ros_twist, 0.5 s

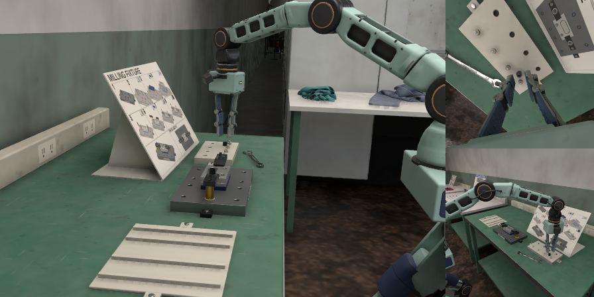R 574 -380 69, 0 0 -100, 92 -40 0, 25. Base. Camera 413 1092 387, 11 -96 -25, -99 -12 3

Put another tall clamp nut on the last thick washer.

twist: {linear: {x: -0.002, y: 0.000, z: -0.030}, angular: {x: 0.00, y: 0.00, z: 0.02}}
gripper: {position: 0.025}
cmd_vel: {linear: {x: 0.000, y: 0.000}, angular: {z: 0.000}}
